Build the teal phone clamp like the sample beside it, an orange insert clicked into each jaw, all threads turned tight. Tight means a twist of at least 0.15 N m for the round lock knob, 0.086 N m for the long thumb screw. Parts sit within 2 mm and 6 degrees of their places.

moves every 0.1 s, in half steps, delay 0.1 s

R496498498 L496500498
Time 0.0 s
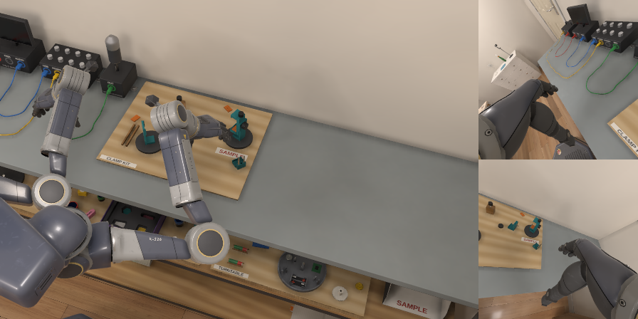C550 R486778493500600500571500571096t515488623i521606624m504606625r487607622l472604602e490764409 L380794534500600500588500452096t515512623i521394624m504394625r487393622l472396602e394773448

B502499497
B507496488
L500498500 B514491476
B521486465
B526482455
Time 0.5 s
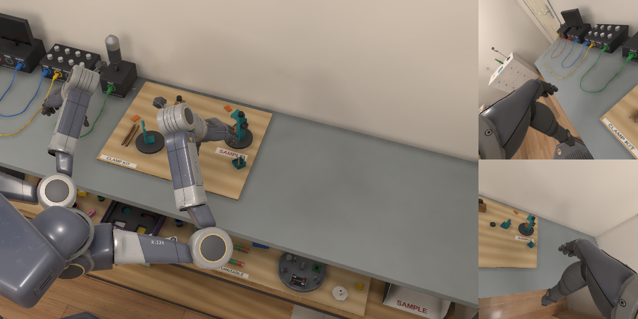C550 R493777489500600500574500567096t515488623i521606624m504606625r487607622l472604602e493764407 L389794535500600500585500447096t515512623i521394624m504394625r487393622l472396602e399773449

R506502500 B531479446
B536476438
B539473432
B541471428
B542469426
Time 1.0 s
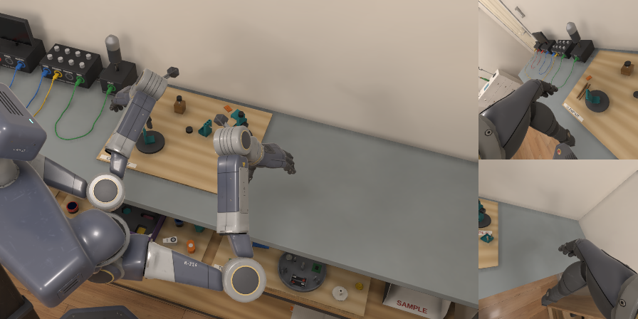C550 R527777470500600500586500551096t515488623i521606624m504606625r487607622l472604602e510764388 L435794536500600500573500431096t515512623i521394624m504394625r487393622l472396602e428772450

B543469425
B542470425
B541472428
B538473433
B534476440
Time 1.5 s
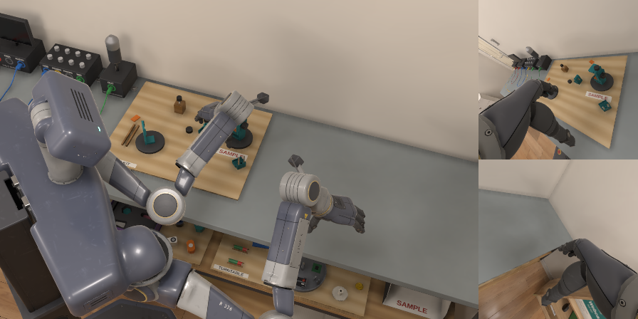C550 R569778427500600501598500521096t515488623i521606624m504606625r487607622l472604602e526764357 L502794519500600500548500412096t515512623i521394624m504394625r487393622l472396602e464773440

B530479448
B525483457
B519488467
B513492478
B506496489
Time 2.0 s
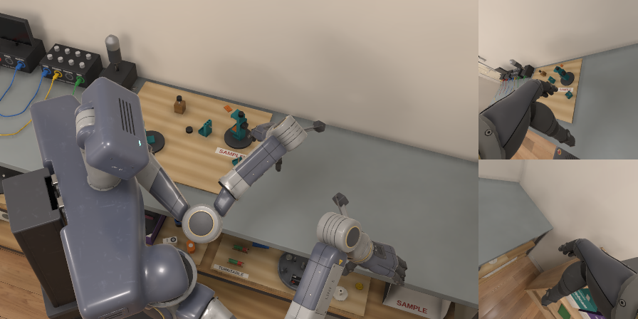C550 R585778400500600501600500505096t515488623i521606624m504606625r487607622l472604602e531764336 L534794502499600500533500405096t515512623i521394624m504394625r487393622l472396602e486773429

hold
hold
hold
hold
hold
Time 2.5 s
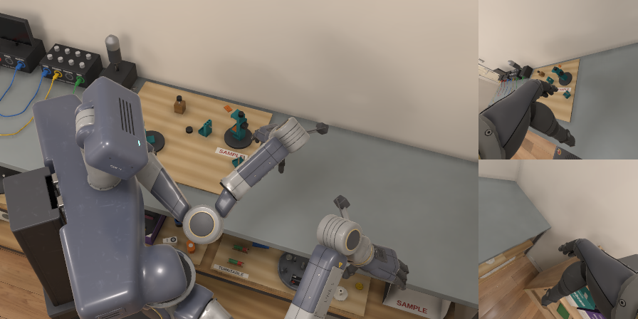C550 R585777398500600500600500503096t515488623i521606624m504606625r487607622l472604602e532764333 L536794500500600500531500405096t515512623i521394624m504394625r487393622l472396602e488773427

hold
hold
hold
hold
Lr500504501
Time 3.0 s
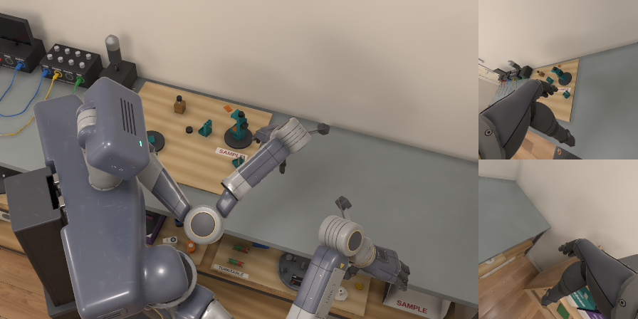C550 R586778397500600500600500503096t515488623i521606624m504606625r487607622l472604602e532764333 L536794500500600500531500405096t515512623i521394624m504394625r487393622l472396602e488773427

Li501500500m501500500r500524499l501512505
Li502500500m502500500r501558481l505543504
Li502500500r502558455l507562480
Lr503535451l505548456
Ll502519460
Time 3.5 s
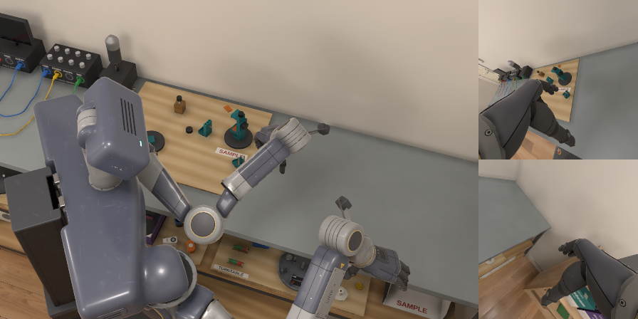C550 R586778397500600500600500503096t515488623i521606624m504606625r487607622l472604602e532764333 L536794500500600500531500405096t515512623i523394624m506394625r489457589l478454594e488773427

Ll501501477
Ll501500495
Lr500500496l500500496
L498498506r500499496l500500498
L501492514502500496500l500499498
